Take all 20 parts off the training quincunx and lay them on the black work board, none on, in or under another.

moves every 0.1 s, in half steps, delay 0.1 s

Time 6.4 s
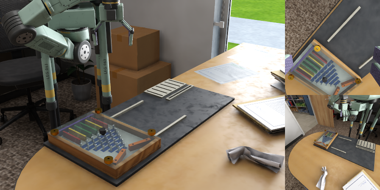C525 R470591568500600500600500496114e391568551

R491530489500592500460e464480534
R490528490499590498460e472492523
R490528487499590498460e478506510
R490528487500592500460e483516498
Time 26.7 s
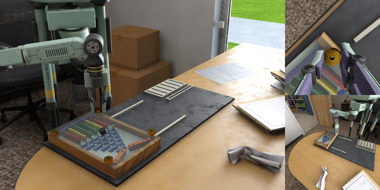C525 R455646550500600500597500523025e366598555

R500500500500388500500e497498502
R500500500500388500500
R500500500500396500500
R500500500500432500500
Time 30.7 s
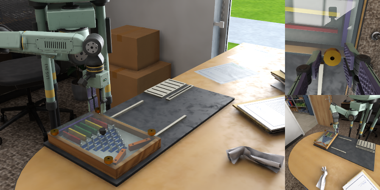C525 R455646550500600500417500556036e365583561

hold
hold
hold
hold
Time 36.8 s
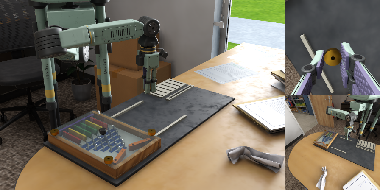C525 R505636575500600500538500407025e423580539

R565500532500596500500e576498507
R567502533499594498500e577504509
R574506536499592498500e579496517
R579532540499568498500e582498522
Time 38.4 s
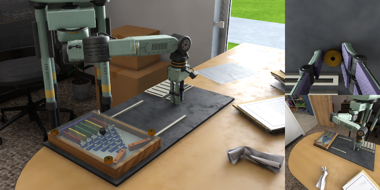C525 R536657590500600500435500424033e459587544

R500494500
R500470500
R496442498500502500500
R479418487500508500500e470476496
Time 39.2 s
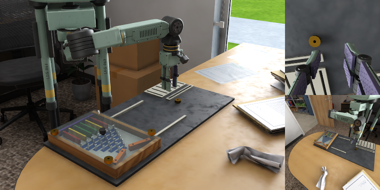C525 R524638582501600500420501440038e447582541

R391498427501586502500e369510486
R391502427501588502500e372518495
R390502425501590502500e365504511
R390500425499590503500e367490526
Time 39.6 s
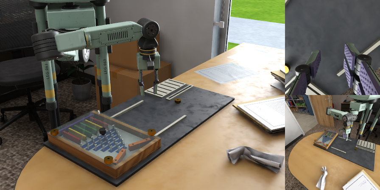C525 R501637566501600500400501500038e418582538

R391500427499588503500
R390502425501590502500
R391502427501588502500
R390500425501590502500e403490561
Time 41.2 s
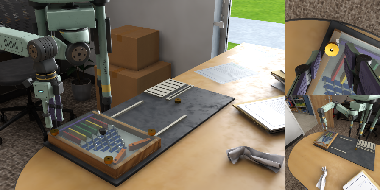C525 R422637511500600501529499596038e356580573

hold
hold
R502514499500510500500
R502530499500516500500
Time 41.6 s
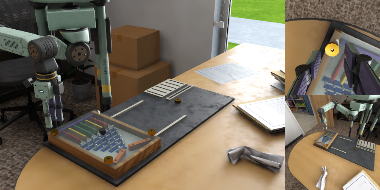C525 R422637511500600500529500596038e356579573

R502536499500512500500
R500534500499506498500
R500526500
R500520500
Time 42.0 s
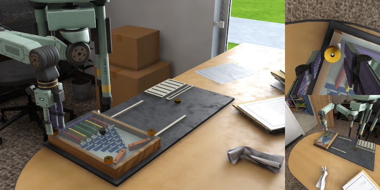C525 R422645510500600500537500593038e356581572

hold
hold
hold
R500500500500500500482
hold
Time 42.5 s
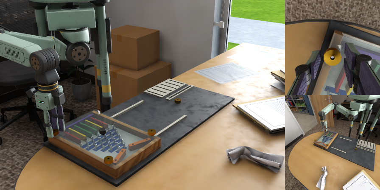C525 R422646510500600500537500593038e355582572

hold
hold
hold
hold
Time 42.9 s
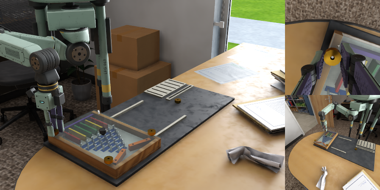C525 R422646510500600500537500593026e355583572

R498500501501500502493
hold
R498500501500476500500
R498500501500432500500
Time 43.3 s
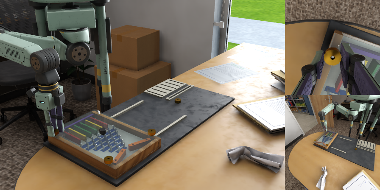C525 R422646510500600500537500593025e356582572

R498500501500402500500
R498500501500392500500
R498500501500392500500
R498500501500390500500e493534492
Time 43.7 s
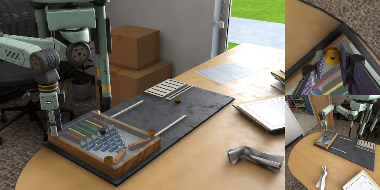C525 R422646510500600500475500597025e354587571

R498500501500390500500
R497500499500390500500
R499500498500390500500
R499500498500392500500
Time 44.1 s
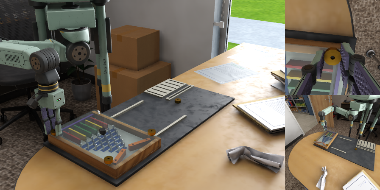C525 R422646511500600500412500547025e354594569

R499500498500390500500
R499500498499392498500
R499500498499390498500e500530493
R499500498500390500500e500500500
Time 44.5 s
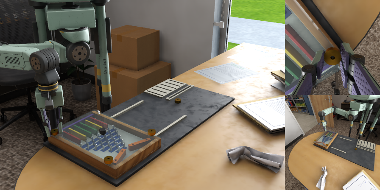C525 R422646511500600501405500469025e353598568

R502500499500392500500e501488502
R502500499499390498500
R502500499499392498500
R502500499500392500500e499490503
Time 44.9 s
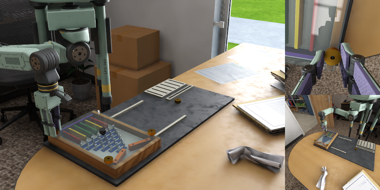C525 R422646510500600500459500409025e353599567

R502500499500388500500e499482505
R502500499500392500500
R502500499500392500500
R503500501500390500500e501506497
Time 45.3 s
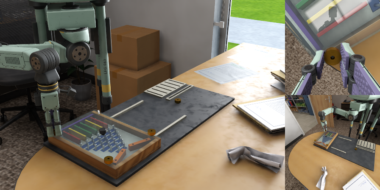C525 R422646510499600500537500407025e353598568

R501500502500390500500e501490502
R501500502502390499500
R501500502502390499500
R501500502500390500500
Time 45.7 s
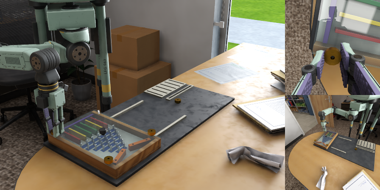C525 R422646510500600500593500464025e353599567

R501500502500390500500
R501500502500392500500
R501500502500414500500
R499500503500458500500
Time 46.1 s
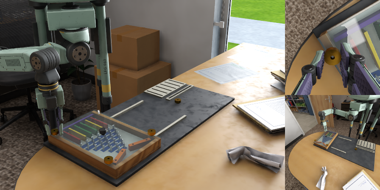C525 R422646510500600499590500543025e354603567

hold
hold
R499500503503500501514
R499500503503500501511
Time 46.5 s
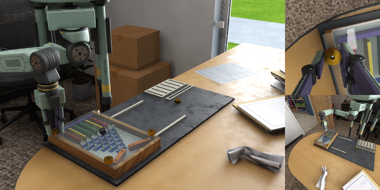C525 R422646510500600499580500559025e353604566

hold
hold
R499500498500508500500
R499500498500546500500e500466507
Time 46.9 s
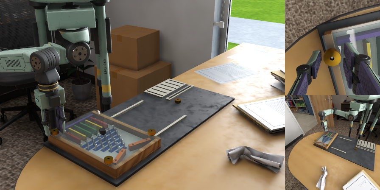C525 R422646511500600500580500560036e354604566

R500500500500588500500e499440514
R500500500498608501500
R500500500498610501500
R500500500499612498500
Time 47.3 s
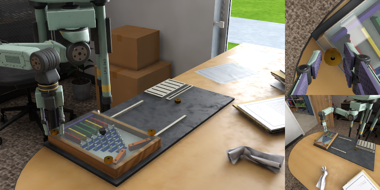C525 R422646510499600500600501510036e354595568

R500498500499612498500
R500500500500612500500
R500500500500612500500e502484503
R500500500500610500500
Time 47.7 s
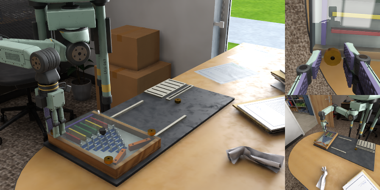C525 R422646510499600500573500432036e354590570

R500500500500610500500
R500500500500612500500
R500498500499610498500
R500500500499612498500e502480508
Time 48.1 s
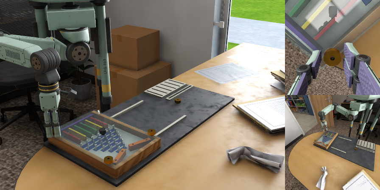C525 R422646510499600500499500400036e355585570

R500500500500612500500e502490503
R500500500500612500500e496510500
R500500500500610500500e497508499
R500500500500610500500e501496502
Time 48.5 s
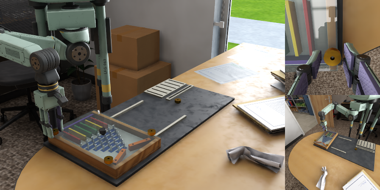C525 R422646510500600500425500434036e355583571

R500500500500612500500e500502500
R500500500500612500500
R500500500500610500500e500500500
R500498500500612500500e499506498
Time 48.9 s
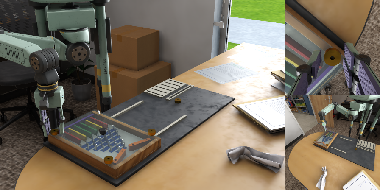C525 R422646510500600500401500510036e355583572

R500500500500602500500
R500500500500566500500
R500500500500522500500
hold
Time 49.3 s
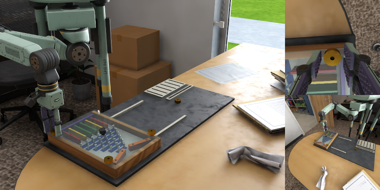C525 R422646510500600500430500572036e356581572

hold
R500500500500498500484
hold
R500500500500500500500
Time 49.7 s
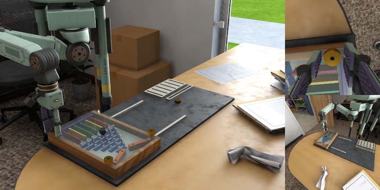C525 R422646510500600500431500573035e356581572

hold
hold
R501500502
R501500502500492500493
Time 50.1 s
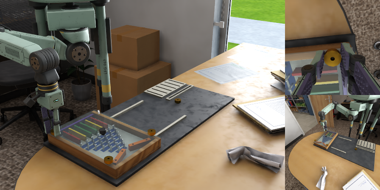C525 R422646510500600500431500573025e356581572

R501500502500454500504
R501500502500412500500
R501500502500392500500
R501500502500388500500
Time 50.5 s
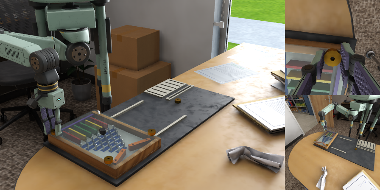C525 R422646510500600500411500546025e355584571

R501500502500388500500
R501500502500388500500
R499500503500386500500
R499500503500386500500
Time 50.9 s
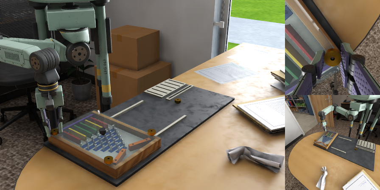C525 R422646510500600500406500467025e354590570

R498500501500388500500e500534488
R498500501501386502500
R498500501500386500500
R498500501500388500500
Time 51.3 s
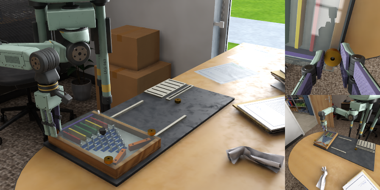C525 R422646510500600500463500407025e354597568

R498500501500388500500
R500500500500388500500e501488502
R499500498500388500500
R499500498500388500500
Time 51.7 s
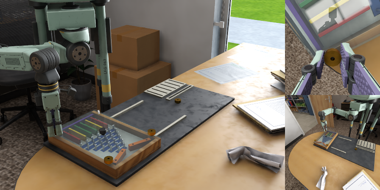C525 R422646510500600500544500410025e353599568

R499500498500388500500e501508497
R499500498500388500500e499484505
R499500498500388500500
R499500498500388500500
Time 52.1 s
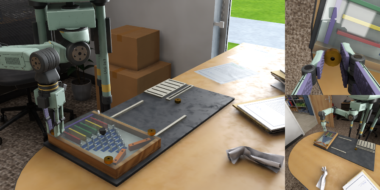C525 R422646511500600500596500472025e353598568

R499500498500388500500
R502500499500398500500
R502500499499434498500
hold
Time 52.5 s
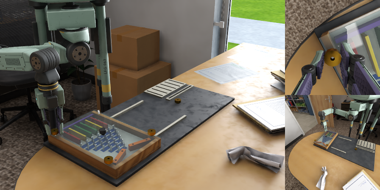C525 R422646511499600500587500550025e354601567

R502500499500496500500
hold
R502500499500500500514
R502500499500502500511
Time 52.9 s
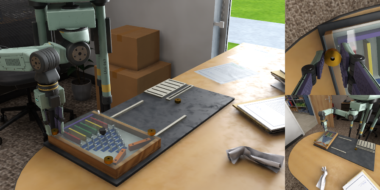C525 R422646511500600500580500560025e354602567

hold
R498500501500500500500
R498500501500508500500
R500500500500546500500
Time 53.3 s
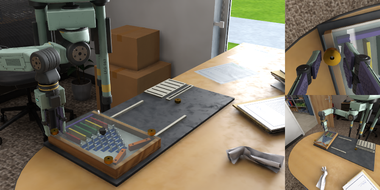C525 R422646510500600500580500559036e354602567

R500500500500588500500
R500500500500608500500
R500500500500610500500
R500500500500614500500
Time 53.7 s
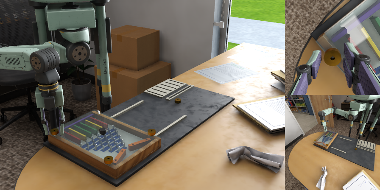C525 R422646510500600500600500510036e354599567

R500500500498610501500
R500500500500610500500
R500500500499610498500
R500500500500614500500
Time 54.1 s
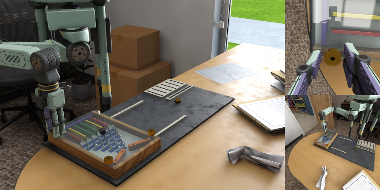C525 R422646510499600500574501433036e354594569

R500500500500612500500
R500498500500612500500
R500498500500610500500
R500500500500612500500
